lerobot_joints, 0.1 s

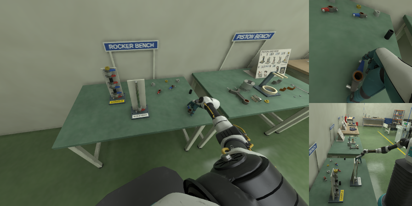R joints 17 48 57 68 -46 -3, 471 -590 16, 14 32 -94, 91 -41 -1, 71, tips 15 -11 123, 15 106 124, 6 44 74, -10 41 66, -21 39 59. Torso joints 340. Base. Head -26 44. Camera 85 -43 702, 62 -32 -72, -44 -90 1
{"j1.pos": 17.1, "j2.pos": 47.9, "j3.pos": 57.2, "j4.pos": 68.5, "j5.pos": -45.8, "j6.pos": -3.2, "grip.pos": 74, "thumb_x.pos": 14.7, "thumb_y.pos": -11.4, "thumb_z.pos": 122.8, "index_x.pos": 14.7, "index_y.pos": 105.6, "index_z.pos": 123.6, "middle_x.pos": 6.1, "middle_y.pos": 43.8, "middle_z.pos": 74.0, "ring_x.pos": -10.0, "ring_y.pos": 40.6, "ring_z.pos": 65.7, "little_x.pos": -21.2, "little_y.pos": 39.5, "little_z.pos": 59.0, "t1.pos": 340.4, "forward.pos": 0.0, "left.pos": 0.0, "turn_left.pos": 0.0, "pan.pos": -26.3, "tilt.pos": 43.7}

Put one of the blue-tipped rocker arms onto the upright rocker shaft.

{"j1.pos": 17.1, "j2.pos": 47.9, "j3.pos": 57.2, "j4.pos": 68.4, "j5.pos": -45.7, "j6.pos": -3.2, "grip.pos": 71, "thumb_x.pos": 14.8, "thumb_y.pos": -6.5, "thumb_z.pos": 123.8, "index_x.pos": 14.7, "index_y.pos": 100.7, "index_z.pos": 124.8, "middle_x.pos": 6.0, "middle_y.pos": 43.4, "middle_z.pos": 74.3, "ring_x.pos": -10.0, "ring_y.pos": 40.5, "ring_z.pos": 64.9, "little_x.pos": -20.9, "little_y.pos": 39.5, "little_z.pos": 59.1, "t1.pos": 340.4, "forward.pos": 0.0, "left.pos": -0.1, "turn_left.pos": 0.0, "pan.pos": -26.2, "tilt.pos": 43.7}
